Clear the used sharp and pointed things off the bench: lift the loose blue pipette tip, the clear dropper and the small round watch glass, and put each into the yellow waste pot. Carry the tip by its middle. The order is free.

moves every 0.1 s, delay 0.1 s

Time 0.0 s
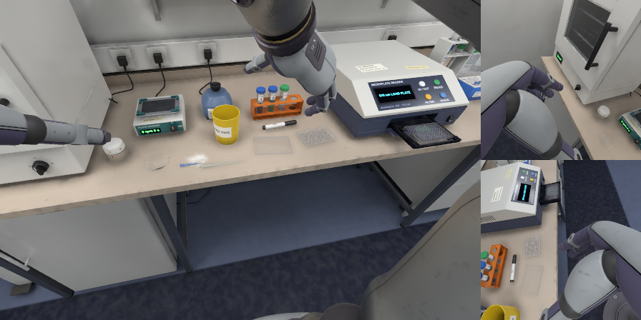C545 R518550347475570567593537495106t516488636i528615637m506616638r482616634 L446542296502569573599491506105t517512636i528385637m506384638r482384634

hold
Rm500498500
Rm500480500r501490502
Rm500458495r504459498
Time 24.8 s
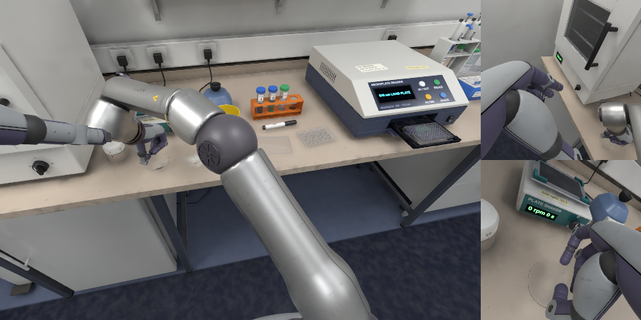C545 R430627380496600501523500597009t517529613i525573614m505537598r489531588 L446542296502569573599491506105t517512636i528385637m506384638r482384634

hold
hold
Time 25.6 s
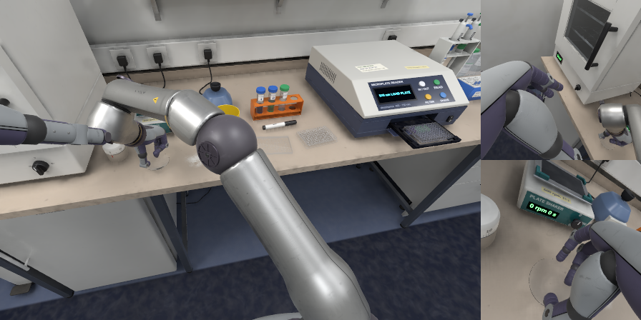C545 R430628380496600501523500597067t519506635i527603639m506575634r489531588 L446542296502569573599491506105t517512636i528385637m506384638r482384634

Rt499488499m500529501
Rt499495499m500515499
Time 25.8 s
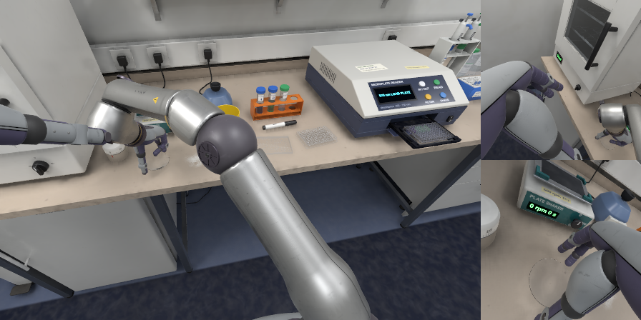C545 R430628380496600501523500597102t518491637i528614638m506604639r489531588 L446542296502569573599491506105t517512636i528385637m506384638r482384634

Ri500501500
hold
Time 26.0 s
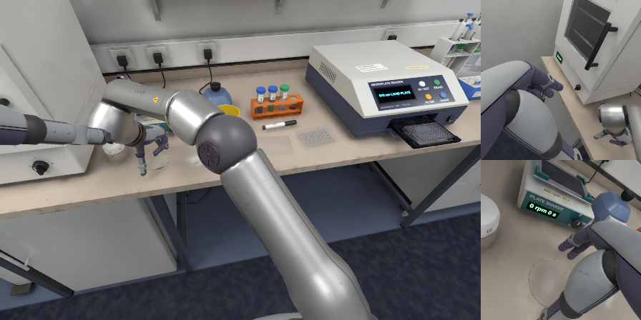C545 R430628380496600501523500597106t517488636i528614637m506614638r489531588 L446542296502569573599491506105t517512636i528385637m506384638r482384634

R500501500
R500503501
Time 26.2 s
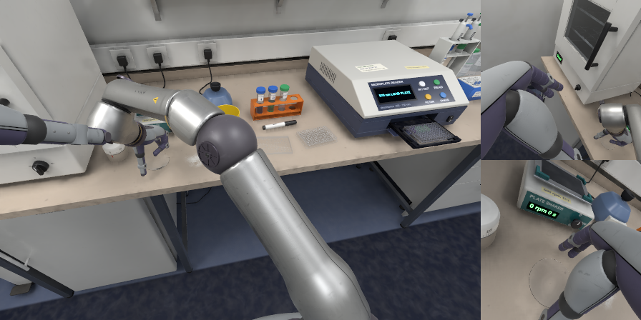C545 R430628380496600501523500597106t517488636i528615637m505615638r489531588 L446542296502569573599491506105t517512636i528385637m505384638r482384634

R500505501
R500506501
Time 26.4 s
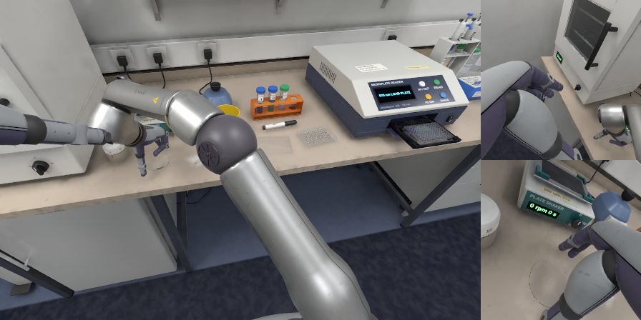C545 R430628380496600501523500597106t517488636i528615637m506615638r489531588 L446542296502569573599491506105t517512636i528385637m505384638r482384634

R500506501
R500505500
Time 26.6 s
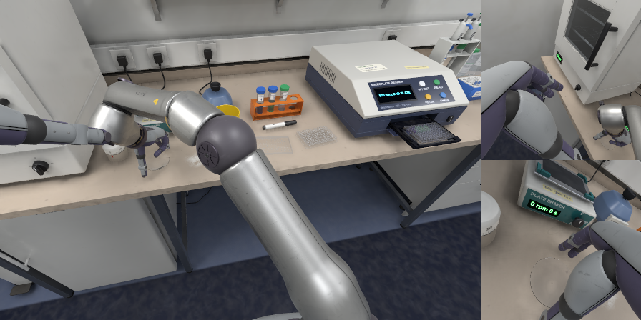C545 R430630380496600501523500597106t517487636i528615637m506616638r489531588 L446542296502569573599491506105t517512636i528385637m505384638r482384634

R499505500
R499506500
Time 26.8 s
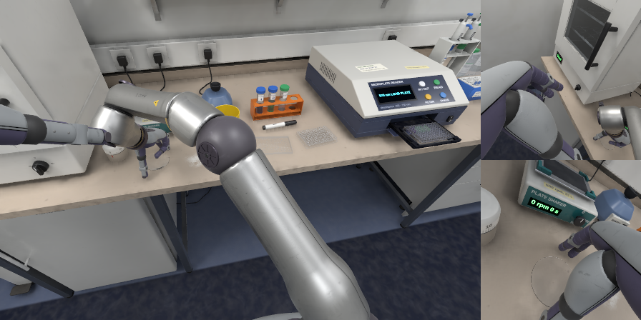C545 R430631380496600501523500597106t517487636i528615637m506616638r489531588 L446542296502569573599491506105t517512636i528385637m505384638r482384634

R500506500
R501506500
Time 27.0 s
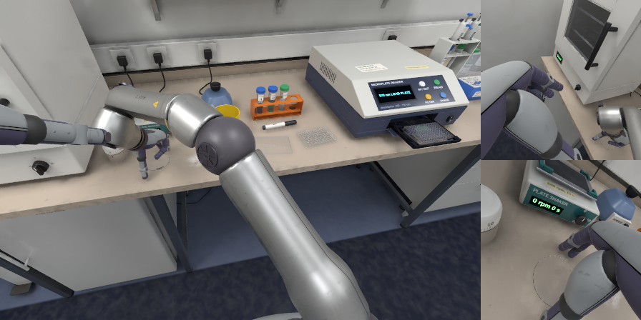C545 R430632380496600501523500597106t517487636i528615637m506616638r489531588 L446542296502569573599491506105t517512636i528385637m505384638r482384634

R500506500
R500500500
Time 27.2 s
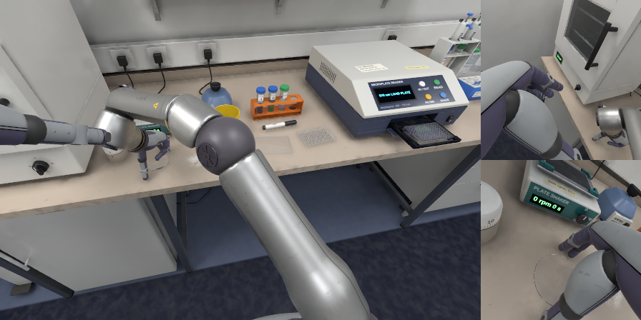C545 R430633380496600502523499597106t517487636i528615637m506615638r489531588 L446542296502569573599491506105t517512636i528385637m505384638r482384634

hold
hold
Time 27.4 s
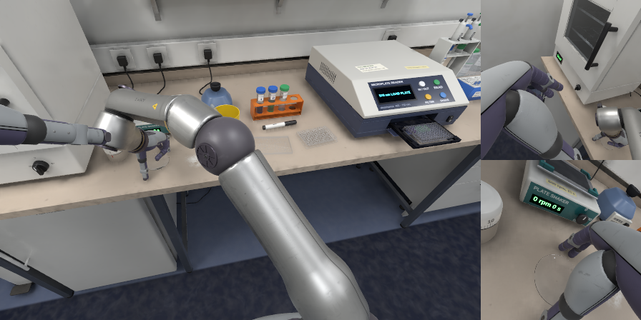C545 R430633380497600502523499597106t517487636i528615637m505616638r489531588 L446542296502569573599491506105t517512636i528385637m506384638r482384634

hold
hold
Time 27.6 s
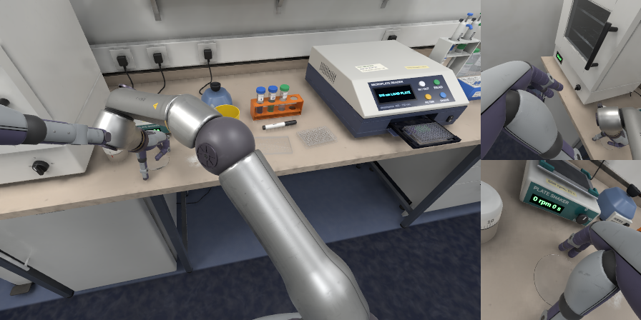C545 R430633380496600501523499597106t517487636i528615637m505616638r489531588 L446542296502569573599491506105t517512636i528385637m506384638r482384634

hold
Rt500508501i500497501m500497500
Rt500513501i499492501m500491500
Rt500515501i499489501m500488500
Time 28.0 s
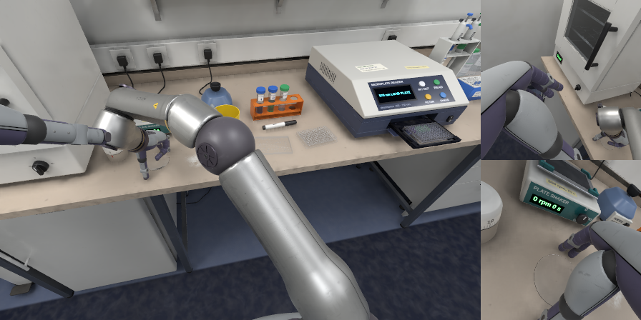C545 R430633380496600501523499597105t517493637i528613638m506614638r489531588 L446542296502569573599491506105t517512636i528385637m505384638r482384634

Rt499512500i499490500m500488500
Rt499512500i499491499m500488500
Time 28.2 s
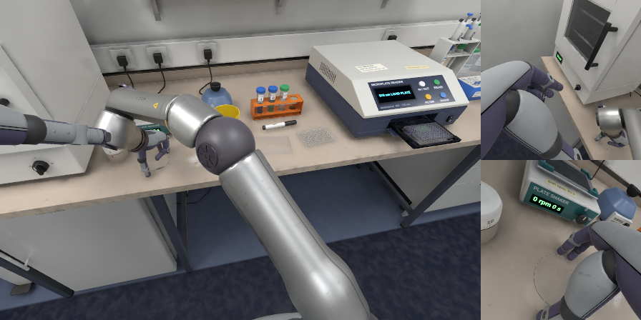C545 R430633380496600501523499597084t517504637i527603639m506605638r489531588 L446542296502569573599491506105t517512636i528385637m505384638r482384634

Rt500506500i499491499m500488500
Rt500505500i499490500m500489500
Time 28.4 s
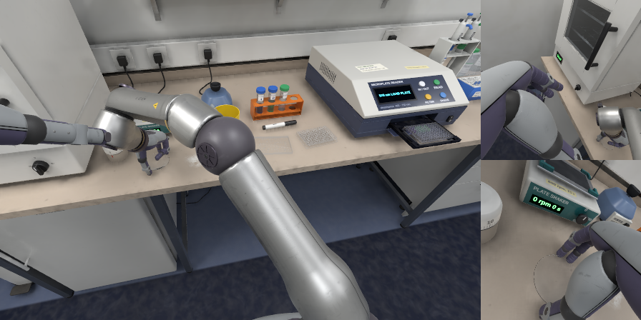C545 R430633381497600502523499597074t516508637i527598638m506599638r489531588 L446542296502569573599491506105t517512636i528385637m506384638r482384634

Rt500506500i500502500m500501500
Rt500512500i500502501m500501500r500499496
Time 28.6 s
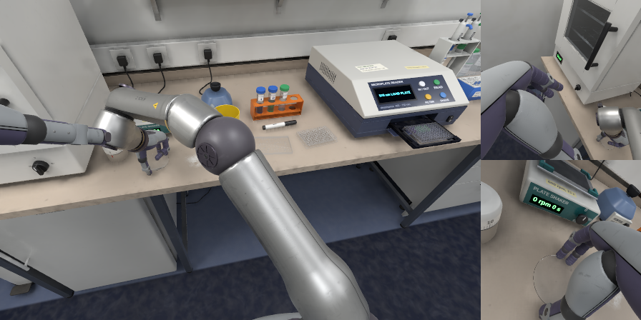C545 R430633380497600502523499597073t516507637i527597638m505597638r489531588 L446542296502569573599491506105t517512636i528385637m505384638r482384634

Rt501515499i500500501m500499500r500498495
Rt501511499i500495500m500496500r500499495
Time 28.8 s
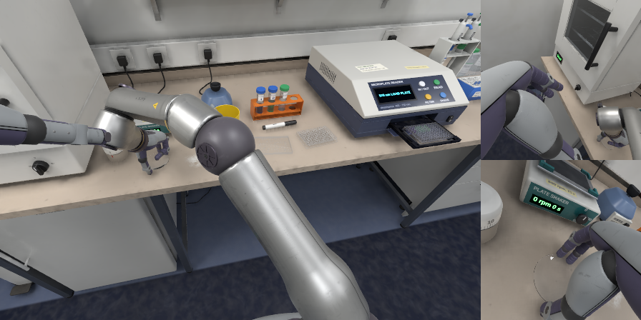C545 R430633380497600502523499597072t516511637i527600638m506599638r489530586 L446542296502569573599491506105t517512636i528385637m505384638r482384634

Ri500493500m500495500r500499495
Rt500508500m500494500r500499495
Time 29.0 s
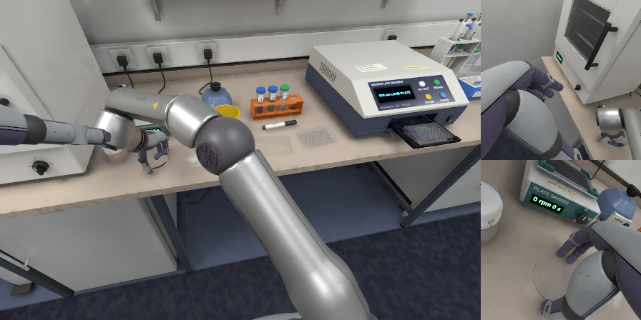C545 R430633380497600502523499597071t517512637i527600638m506599638r489530583 L446542296502569573599491506105t517512636i528385637m505384638r482384634

Rr500499495
Rt500509500m500495500r500499495
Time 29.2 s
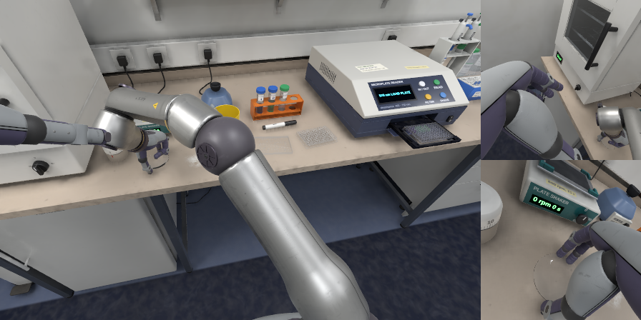C545 R430633381497600502523499597071t516512637i527600638m505599638r489529578 L446542296502569573599491506105t517512636i528385637m505384638r482384634

R500499499r500499495
R500491499501501502500r500500495
